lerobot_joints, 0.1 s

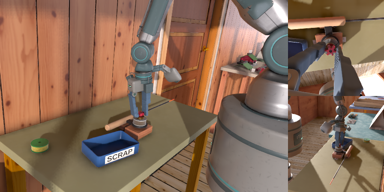R joints -3 43 120 -19 21 -136, 469 -9 93, -6 -12 -99, -39 -91 14, 31. Torso joints 318. Camera 1 755 466, 50 -80 -32, -82 -56 11
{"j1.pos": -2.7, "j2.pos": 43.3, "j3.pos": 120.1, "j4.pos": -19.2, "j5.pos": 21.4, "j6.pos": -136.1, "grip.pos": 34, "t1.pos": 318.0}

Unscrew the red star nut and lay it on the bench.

{"j1.pos": -3.0, "j2.pos": 42.9, "j3.pos": 121.3, "j4.pos": -26.5, "j5.pos": 17.9, "j6.pos": -155.0, "grip.pos": 0, "t1.pos": 317.9}
